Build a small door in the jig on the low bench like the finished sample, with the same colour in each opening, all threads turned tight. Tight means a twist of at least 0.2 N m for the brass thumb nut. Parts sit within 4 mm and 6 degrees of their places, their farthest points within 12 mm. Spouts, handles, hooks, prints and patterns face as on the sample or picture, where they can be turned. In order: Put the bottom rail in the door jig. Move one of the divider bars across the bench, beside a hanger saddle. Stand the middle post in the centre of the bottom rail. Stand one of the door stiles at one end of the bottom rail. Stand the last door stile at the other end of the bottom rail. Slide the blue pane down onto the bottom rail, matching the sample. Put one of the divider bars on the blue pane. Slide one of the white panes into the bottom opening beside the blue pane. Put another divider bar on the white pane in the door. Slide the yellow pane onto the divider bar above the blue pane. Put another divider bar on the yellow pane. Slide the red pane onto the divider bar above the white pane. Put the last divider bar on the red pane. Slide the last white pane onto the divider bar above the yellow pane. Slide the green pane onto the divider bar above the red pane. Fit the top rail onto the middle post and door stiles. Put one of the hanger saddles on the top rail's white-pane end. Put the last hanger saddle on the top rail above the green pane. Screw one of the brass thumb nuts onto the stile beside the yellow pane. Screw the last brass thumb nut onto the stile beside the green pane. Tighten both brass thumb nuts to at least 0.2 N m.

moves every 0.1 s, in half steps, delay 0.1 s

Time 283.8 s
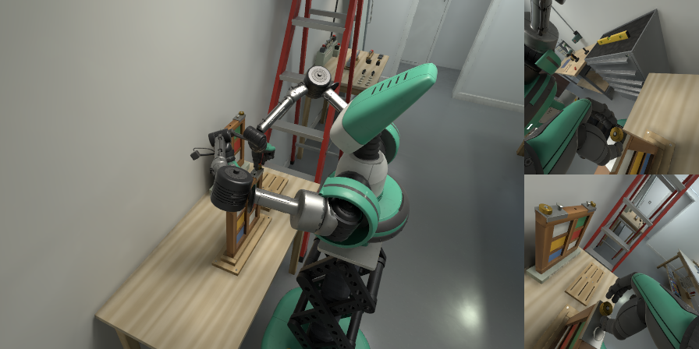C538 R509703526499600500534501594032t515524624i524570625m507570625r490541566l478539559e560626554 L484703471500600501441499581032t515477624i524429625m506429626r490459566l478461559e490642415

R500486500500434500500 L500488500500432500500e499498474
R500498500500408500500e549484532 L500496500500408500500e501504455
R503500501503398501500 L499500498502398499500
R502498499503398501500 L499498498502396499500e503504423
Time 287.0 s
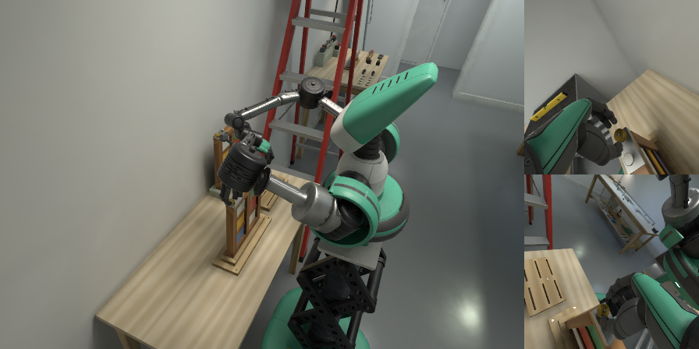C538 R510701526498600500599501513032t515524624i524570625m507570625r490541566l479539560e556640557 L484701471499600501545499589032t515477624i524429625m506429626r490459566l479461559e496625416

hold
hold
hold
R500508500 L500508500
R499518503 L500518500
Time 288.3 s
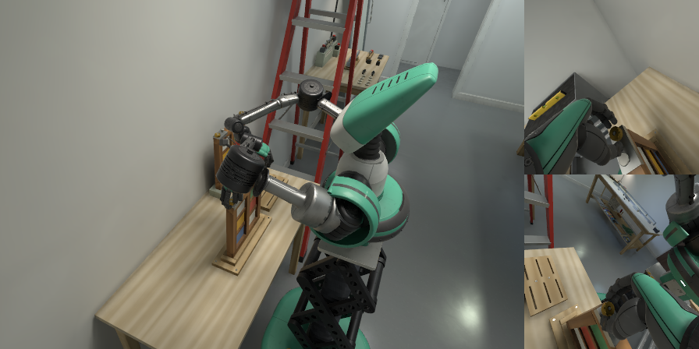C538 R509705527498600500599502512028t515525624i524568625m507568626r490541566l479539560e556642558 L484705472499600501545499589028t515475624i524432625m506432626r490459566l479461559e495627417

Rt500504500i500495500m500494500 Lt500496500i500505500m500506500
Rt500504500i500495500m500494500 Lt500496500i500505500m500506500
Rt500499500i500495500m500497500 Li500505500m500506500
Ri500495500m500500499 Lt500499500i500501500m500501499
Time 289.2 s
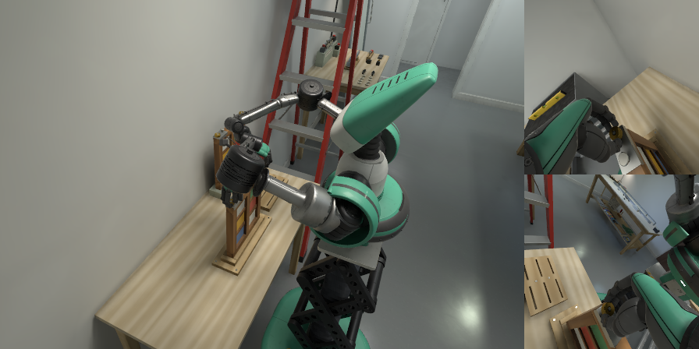C538 R509705527498600500599502512018t515528624i524561625m506562626r490540564l479539558e556642558 L484705472499600501546499589018t515470624i524437625m506438625r490459563l479461557e495627416

R502500499498584501500t501515496r500500497l501501497 L500500500500582500500l501499498
R502500499498602501500t502516496e536512538 L502498499500600500500i498511497r500500497l501499498
R500500500497606499500t502518494i498492497m500490496r500500497e547504542 L502500499500602500500r500500497l500500498e508490423
R500500500497606499500t503520494i498491497m499489496r500500497l500500498 L502500499501604502500
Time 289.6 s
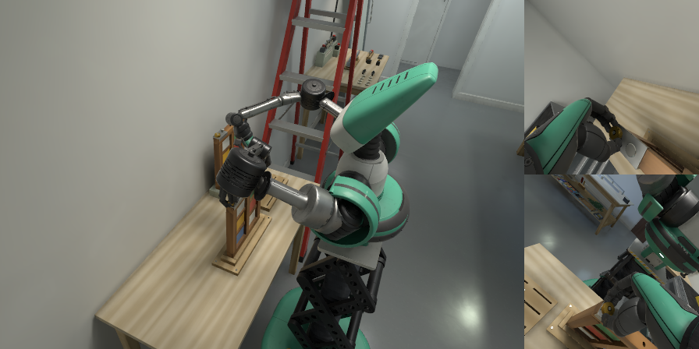C538 R509705527498600501592502461018t515529624i524561625m506562626r490540561l479540555e560643562 L484705472500600501583499555017t516470624i523437625m505439625r490459561l479460555e496624408

R500500500498606501500t503521493m499488495l500500498e570500551 L502500499501604502500r500499497l500500498e514508398
R500500500500606500500r500501497l500500498 L502500499500604500500
R501500502498606501500m500489495l500501498e587492543 L502500499500604500500e516558384
R503500501498606501500 L500500500500602500500r499499499l500499499e516582384
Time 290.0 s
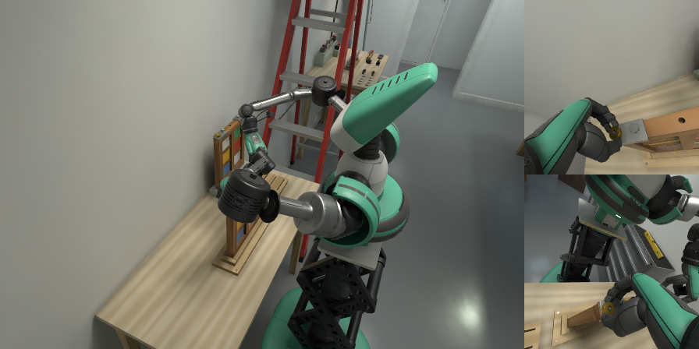C538 R509705527499600501528501404017t515529624i524561625m506562626r490541558l479540552e578642574 L485705472500600501596500471017t516470624i524437625m505439625r490459557l479460552e499630381

R503500501499606503500 L500500500501600502500
R501500502499602503500i498490496r499501499l500501499 L499500498503594501500
R501502502500598500500e568472508 L500500500502586499500
R501502502500590500500 L498500501502576499500
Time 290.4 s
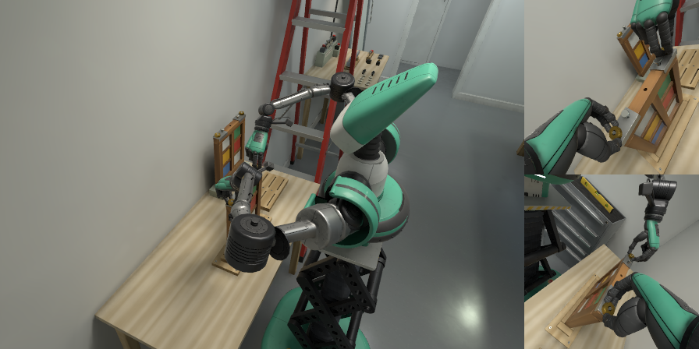C538 R509705527499600500453499412017t514530624i524561625m507563626r490542556l478541551e595639579 L485706471499600501552501415017t516470624i524437625m505439625r490458556l478459551e504641367

R500500500500580500500 L496500502502568499500e497524495
R500500500500572500500 L496500502500568500500e488534503
R503500501500568500500e508446479 L498500501500574500500
R503500501500566500500e504476489 L498500501500582500500t499481494r500499499l500499499
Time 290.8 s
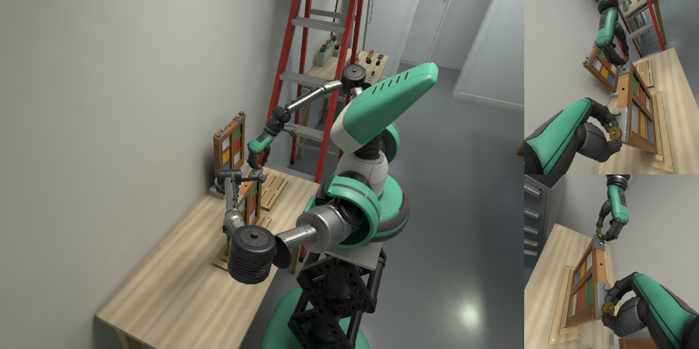C538 R509705526498600500412499452017t515530624i523561625m507563626r490542556l478542551e601628576 L484706472500600501502501400017t516470624i524437625m505439625r490458556l478459551e502646368

R502500499500568500500t504517495i499490497r500501499e495510503 L498500501501590502500
R500500500500574500500t504519494m499487495e481534511 L499498503501596502500
R498500501500588500500e459540511 L501498502501600502500
R498500501498600501500r500501500e434522496 L500500500500604500500
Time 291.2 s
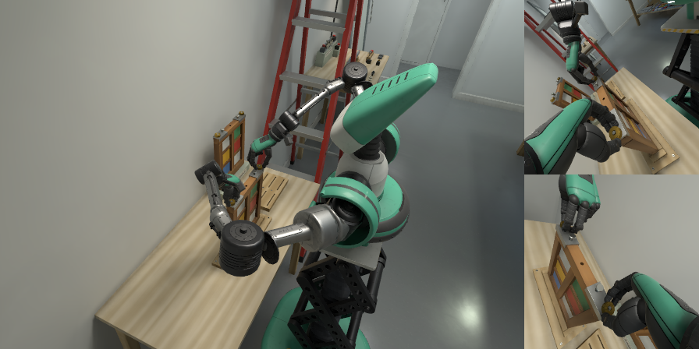C538 R510705526499600500400499495017t516529624i524561625m506563626r490543556l478542551e599631576 L484706472499600501447501415017t515470624i524437626m505439625r490457556l478458551e497648375

R498500501498606501500t502520494 L499500498498606501500m501507497
R500500500500606500500 L501502497499606503500
R500500500500606500500e398474444 L502500499499604503500e481498591
R500500500499608498500 L500500500497604504500e489484589
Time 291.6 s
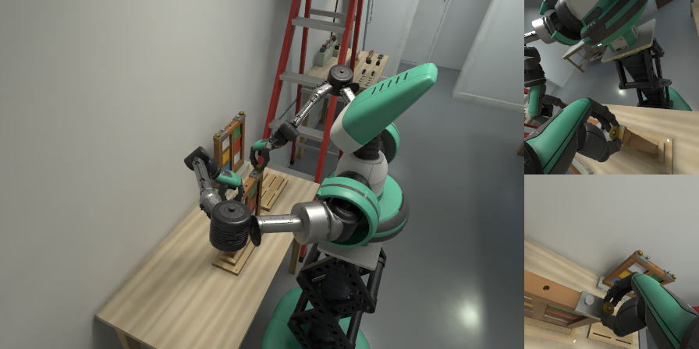C538 R510705526498600499424499565017t517529624i524561625m506562626r490543556l478542551e582631572 L484706472500600502403500477017t515470624i524437626m506438626r490457556l478458551e490650393

R502500499499608498500e415484438 L500500500497604504500
R501500497499606498500 L500500500499604503500e499488569
R501500497499606498500e441498446 L502500499498604501500e505472557
R499500498500600500500t500517495i498492497m500492497e455486446 L502500499498598501500t501485495i499509497m500508497e509462547
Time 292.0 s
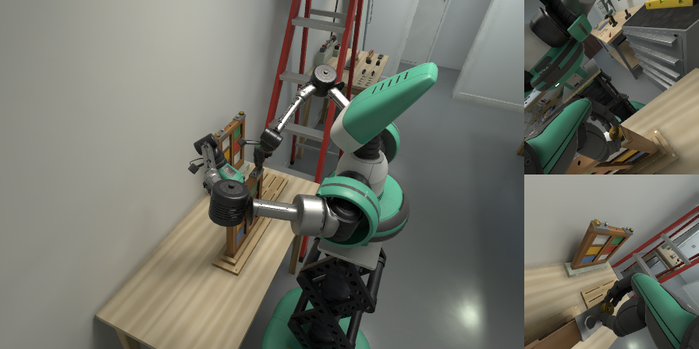C538 R510705527498600500494500600017t517529624i524561625m506562626r490543556l478542551e564629560 L484706472500600502415499552017t514470624i524437626m506438626r490457556l478458551e488648410

R500500500500566500500t500506499i499497499m500497499 L500500500498564501500t500494499i500503499m500503499
Rt500499500i500501500m500501500e491494486 L500500500500524500500t500501500i500499500m500499500
R500500500500504500500t501499500 Li499498500
Rt501499500i500502500m500501500 Lt500501500i499498500m500498500
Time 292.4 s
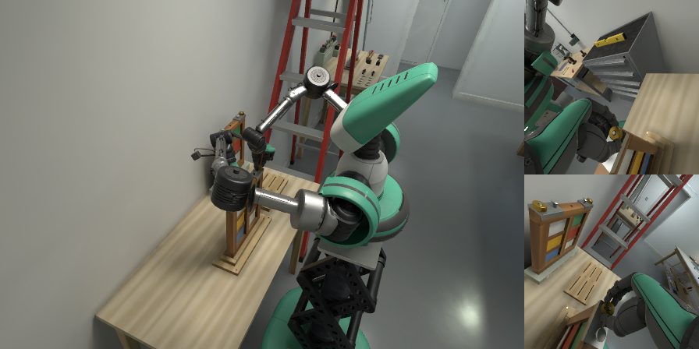C538 R510705527499600500542501591019t516528625i524561625m506563626r490543556l478542551e558627553 L484706472500600501449499586019t514472625i524437626m506438626r490457556l478458551e489643417

Rt501498500i500502500m500502500 Lt500501500i500497500m500497500
R500500500t500495500i500507500m500506500r500499501l500500501 Lt500504500i500495500m500493500r500500501l500500501
Rt499494500i500507500m500507499r500498504l500499503 Lt500506500i500495500m500493500r500501504l500502504
Rt499497500r500499503l501497504 Lt501504500l500501503
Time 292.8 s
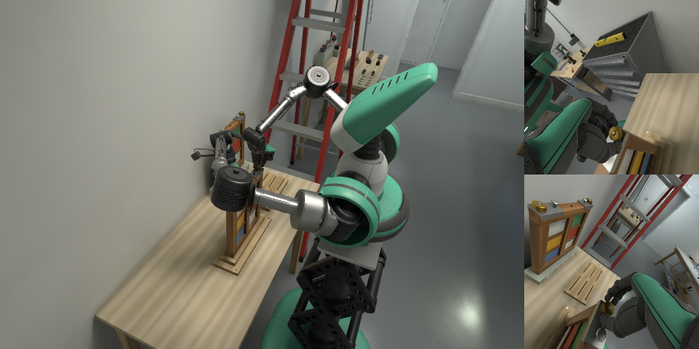C538 R509705527499600500542500591025t516525625i524565625m506565626r490543556l478542551e558626552 L484706472500600501448499586025t514474625i524433626m506434626r490457556l478458551e489643416

Rt499500500r500498506l500499504 Lt501501500m500498500r500502507l501501504
Ri499501500r500500504l500499502 Lr500500504
Rr500500504l500500502 Lr500500504l501502504
Rm500499500r500500503 Lr500500502
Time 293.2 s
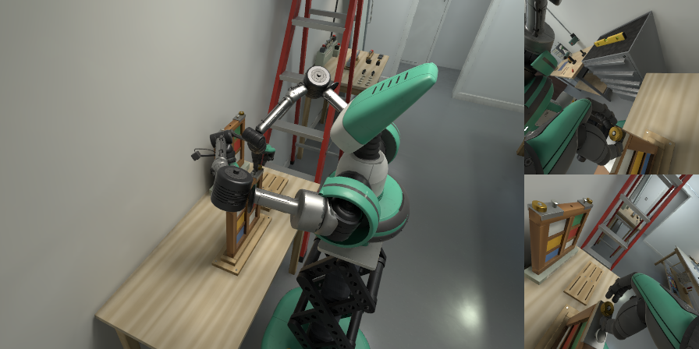C538 R509705527498600500542501591033t515522625i524570625m506571625r490541562l478540555e558626553 L484706472500600501448499586033t515477625i524430626m506429626r490459562l478459555e489643416

Rl501500502 Lr500500502l500501503
Rr500500502
Rr500500502l500500502 L502498499r500500501
R500490500500492500500r500499501l500500502 L502492499500494500500r500501501
R502482499500484500500 L500482500500486500500
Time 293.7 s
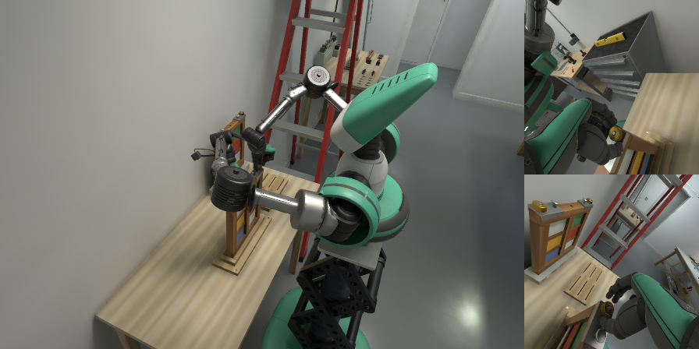C538 R509705527499600500542500591032t515523625i523570625m506570625r490541566l478539558e559626553 L484706471500600501448499585032t515477625i524430626m506429626r490459565l478461559e489643416

R502478499500476500500 L500478500500476500500e502490490
R502480499500464500500 L502478499500464500500e501490488
R500486500500438500500 L502486499500438500500e500496476
R500494500502412499500 L499494498500412500500e497504457
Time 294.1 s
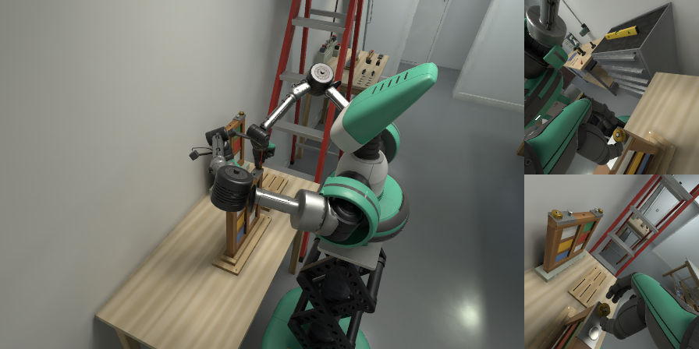C538 R509701526498600500519501598032t515523625i523570625m506570625r490540566l478539559e564623555 L484701472500600501430499571032t515477625i523430626m506429626r490460566l478461559e490641413

R502498499502400499500 L499500498500398500500
R502498499500396500500e573498552 L500500500502396499500e502504428
R503500501500396500500 L502500499502396499500
R503500501501396502500e592524558 L502498499502396499500e515498411
